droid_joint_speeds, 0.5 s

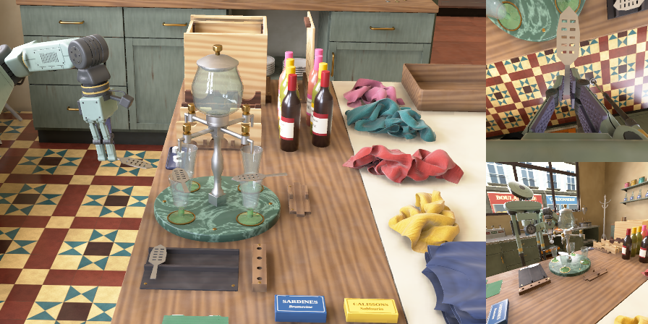R joints -100 95 61 138 68 98 -29, 502 139 172, 13 -4 -99, -23 -97 1, 9. Torso joints 620. Base. Camera 832 -1401 858, 0 91 -42, 100 1 2

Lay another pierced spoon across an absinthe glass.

[-0.02, 0.05, 0.22, -0.70, 0.10, -0.04, 1.33, 1.00, -0.003, 0.000, 0.000, 0.000]
